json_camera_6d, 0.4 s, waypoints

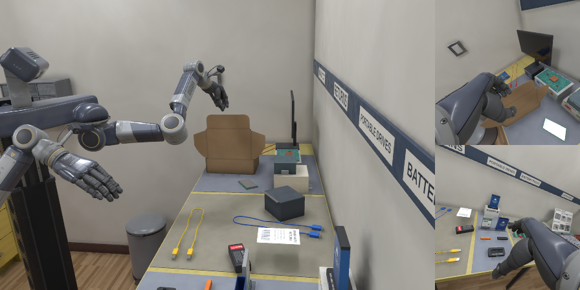R -293 125 910, 49 80 34, 72 -16 -67, 96, tips 15 -12 123, 21 106 124, 4 106 125, -13 107 122, -28 104 102. L 29 -174 1576, 36 90 26, -34 38 -86, 31, tips 15 -24 125, 21 -70 126, 4 -70 125, -12 -71 122, -27 -73 109. Base. Camera 656, -6 -95 -30
{"right": {"position": [-0.293, 0.125, 0.910], "rotation": [0.485, -0.573, 0.661, 0.723, -0.162, -0.671], "gripper": 0.096, "thumb": [0.015, -0.012, 0.123], "index": [0.021, 0.106, 0.124], "middle": [0.004, 0.106, 0.125], "ring": [-0.013, 0.107, 0.122], "little": [-0.028, 0.104, 0.102]}, "left": {"position": [0.029, -0.174, 1.576], "rotation": [0.869, -0.218, -0.444, -0.342, 0.385, -0.857], "gripper": 0.031, "thumb": [0.015, -0.024, 0.125], "index": [0.021, -0.070, 0.126], "middle": [0.004, -0.070, 0.125], "ring": [-0.012, -0.071, 0.122], "little": [-0.027, -0.073, 0.109]}, "base": [0.000, 0.000, 0.000]}

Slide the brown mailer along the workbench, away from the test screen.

{"right": {"position": [-0.294, 0.124, 0.910], "rotation": [0.485, -0.573, 0.661, 0.723, -0.163, -0.672], "gripper": 0.096, "thumb": [0.015, -0.012, 0.123], "index": [0.021, 0.106, 0.124], "middle": [0.004, 0.106, 0.125], "ring": [-0.013, 0.107, 0.122], "little": [-0.028, 0.104, 0.102]}, "left": {"position": [0.050, -0.174, 1.627], "rotation": [0.901, -0.203, -0.383, -0.282, 0.397, -0.873], "gripper": 0.031, "thumb": [0.015, -0.024, 0.125], "index": [0.021, -0.070, 0.126], "middle": [0.004, -0.070, 0.125], "ring": [-0.012, -0.071, 0.122], "little": [-0.028, -0.072, 0.109]}, "base": [0.000, 0.000, 0.000]}
